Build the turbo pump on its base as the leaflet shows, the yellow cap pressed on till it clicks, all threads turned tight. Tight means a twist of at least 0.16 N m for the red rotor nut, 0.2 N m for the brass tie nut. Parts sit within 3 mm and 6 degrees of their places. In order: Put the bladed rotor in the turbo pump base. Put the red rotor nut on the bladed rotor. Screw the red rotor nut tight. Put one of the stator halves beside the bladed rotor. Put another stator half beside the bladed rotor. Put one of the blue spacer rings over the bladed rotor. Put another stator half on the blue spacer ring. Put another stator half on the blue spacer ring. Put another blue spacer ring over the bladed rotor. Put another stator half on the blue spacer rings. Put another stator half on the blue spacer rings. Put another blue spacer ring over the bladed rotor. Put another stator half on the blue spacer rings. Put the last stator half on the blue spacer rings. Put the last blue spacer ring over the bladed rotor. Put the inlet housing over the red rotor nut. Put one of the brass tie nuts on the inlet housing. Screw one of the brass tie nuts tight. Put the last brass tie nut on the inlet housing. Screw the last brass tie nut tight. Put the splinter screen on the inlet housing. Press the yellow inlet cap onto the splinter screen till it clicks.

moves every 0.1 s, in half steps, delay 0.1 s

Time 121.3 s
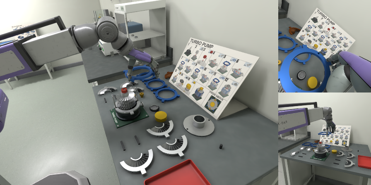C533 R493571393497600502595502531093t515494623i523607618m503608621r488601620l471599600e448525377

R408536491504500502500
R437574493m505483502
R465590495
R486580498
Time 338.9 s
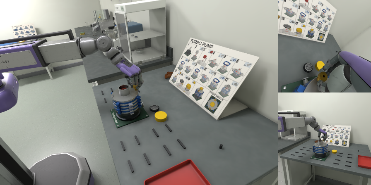C533 R486592407499600500591501458016t514532622i524563623m506563622r492531576l482532568e434542414

R502498499497622500500t506534481i496479493m500485493r500499496l502500496
R502498499497622500500t506530485i496483495m500487494l501500497
R502498499498622501500t502513495i498493498m499495498r499500500l500500501
R500498497500620503500t501500500i500501500m499500500r500501502
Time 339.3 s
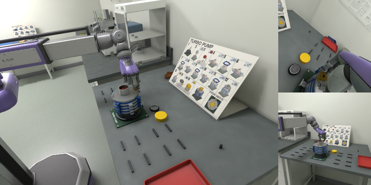C533 R486592407500600500532500405015t513532621i525562623m506562622r492530572l484531563e448542428

R500498497500586503500t501500500i500501500m500501500
Rt501500500i500501500m500501500l500500502
R499498498500474500500t501500500i500501500m500501500
R499498498500422500500t501499499i500503500m500502500
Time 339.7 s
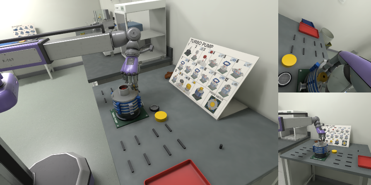C533 R486592407500600500477500403020t513529622i525564623m505564622r492531575l483531565e464542431

R496496498500390500500t501497499i500504500m500504500
R496496498500380500500
R497498500500378500500m500501500
R497498500500378497500t501500501i499499500m501501501r499500503l499502505
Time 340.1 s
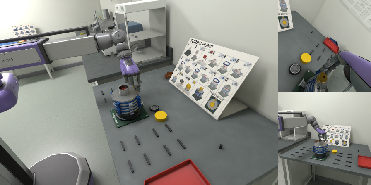C533 R486591407499600500547501412027t514526621i525568623m505568622r492531575l483530566e448542427

R497498500500380497500t501504501i499496500m501497501
R497496500500382497500i499496500
R499496498500414497500t500505500i500495500m500495500
R499496498502462496500t500504499i499498500m500498499
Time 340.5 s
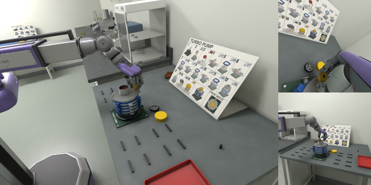C533 R486592407499600499596501471021t515529622i524565623m506566623r491531578l482532570e435542413

R499498498503526498500t502521492i498490497m500490496r500499497l501500498
R498500501502578499500t505536482i497482494m499483492r500499496l501499496
R500498500500610500500t506539478i497478492m499481491l502499496
R500498500498622501500m499481491r500499496l502500496
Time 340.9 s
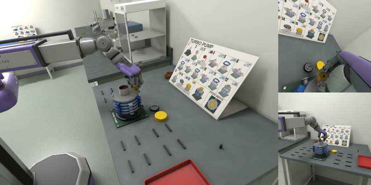C533 R486592407499600500587501450016t514532621i524563623m506563622r491531576l482532567e434542414

R502498499498622501500r500499496l502500496
R500498497498624501500t505532484i496483495m500485493l501500497
R500498497498622501500t502514495i498493498m500494497r501500500l500500501
R500498497498620501500t500500499i500501500m500501500r500501502l499500502
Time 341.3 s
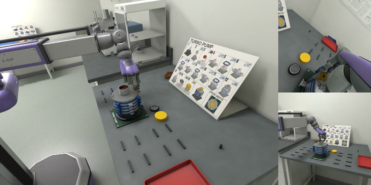C533 R486592407500600501532501405015t514532621i524563623m506562622r491530572l484531563e449542428

R500498497498586501500t500500499
R499498498498542501500t501500500i500501500m500501500l500500502
Rt501500500i500501500
Rt501499500i500503500m500502500
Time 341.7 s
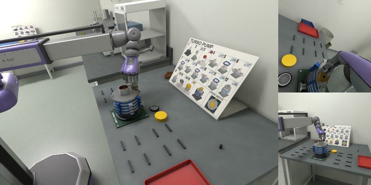C533 R486592407500600500474500403020t513529622i524564623m506564622r491531574l483531565e464542431

Rt501498500i500504500m500503500
R499498498501484502500t501498500
R499498498501442502500i500501500m500501500
R497498500500404500500t501498500m500501500r500500501l500501503
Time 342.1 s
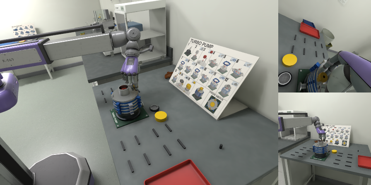C533 R486592407499600500482500402025t514527622i524568623m506567622r491531575l483531565e464542431

R497496500499384498500r500500502
R497496500500378497500i500501500m500501500r500500502
R497498500502376499500l499501502
R497498500502378499500t500502500i499499500m500499500r500501501l499501503
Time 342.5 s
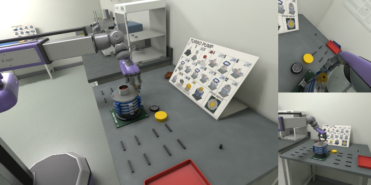C533 R486592407499600500555501416027t515526622i524568623m506568622r491531577l483532568e446542426

R496498498500378497500t500504500i499497500m500497500
R496496498502396496500l500500502
R499496498502436496500t500504500i500497500m500497500
R500496500500492497500t500503500m500497500
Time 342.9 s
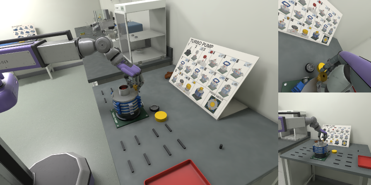C533 R486592407499600499595501470022t515529622i523566623m506566622r491532578l482533570e434542411

R500498500500554500500i500499500m501500500
R498498501500598500500t502520493i499491498m500492497r500499497l501500498
R500498500500620500500t505534483i498483495m499484492r500499496l502499496
R500498500499624498500t508540476i497478492m498480490r500499496
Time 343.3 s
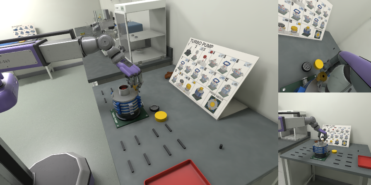C533 R486591407499600500581501441017t513531621i524564623m506563622r491531577l482532569e436542416

R502498499499622498500t509538477m499482491r500499496l502499496
R503496498498622501500t506525489i497486496m501490496r500499498l501500499
R504496499498624501500t503503499i499498499m503503501r500500501l500501502
R506496498498606501500t502498501i499501500m501505502r500501502l499500502
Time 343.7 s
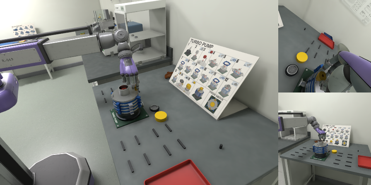C533 R485591407500600501512501401012t510534620i525564622m505558620r492530574l483531565e451542429

R506498498498562501500t503498500i499501500m501505501l499501502
R503498498500508503500t504498500i499501500
R500498497500446503500i500502500m500502500
R499498498501404502500t502499500i500502500m500502500
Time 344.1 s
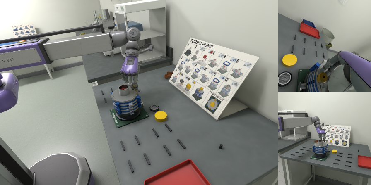C533 R486591407499600500481500402021t511529621i524565622m506564622r492531576l482532567e464542431

R497498500500382500500i500501500
R496498498500378497500
R496498498500378497500
R497498500500378497500t502499500m501500501r500500502l500500503
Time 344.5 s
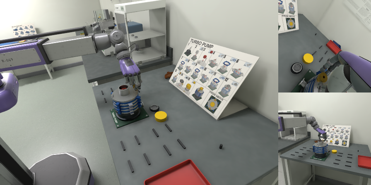C533 R486592407498600500555501416023t513528621i524567622m506566622r492531576l482532568e446542426

R497496500502378499500i500498500m501498501
R499496498500396497500t502499501
R498496497502438496500m500496501
R499498498502492496500i500498500m500497500
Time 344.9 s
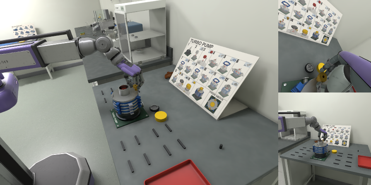C533 R486591407499600498597501476023t515527622i524565622m507565623r492531578l482532570e434541411

R498500501502554499500m500499500
R498500501500598500500i499497500
R498498501500618500500t500504499i499501500m500497499
R500498500500624500500t501517495i499495499m499490497r500499497l501500499
